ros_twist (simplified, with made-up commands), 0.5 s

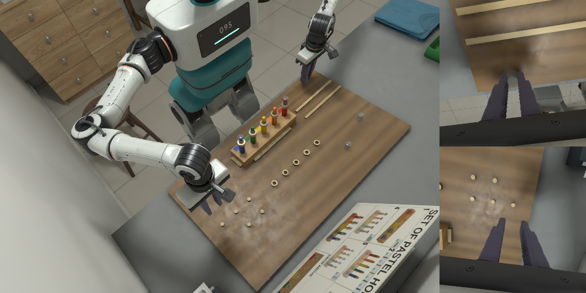R 493 -359 175, 0 0 -100, 6 -100 0, 28. L 267 270 46, -10 -1 -99, 6 -100 0, 18. Base. Camera 809 -448 970, -48 24 -84, 62 77 -14

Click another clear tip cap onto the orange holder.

right_twist: {linear: {x: 0.000, y: 0.000, z: 0.000}, angular: {x: 0.00, y: 0.00, z: 0.00}}
right_gripper: {position: 0.028}
left_twist: {linear: {x: 0.017, y: -0.041, z: 0.099}, angular: {x: 0.00, y: -0.01, z: -0.01}}
left_gripper: {position: 0.010}
cmd_vel: {linear: {x: 0.000, y: 0.000}, angular: {z: 0.000}}
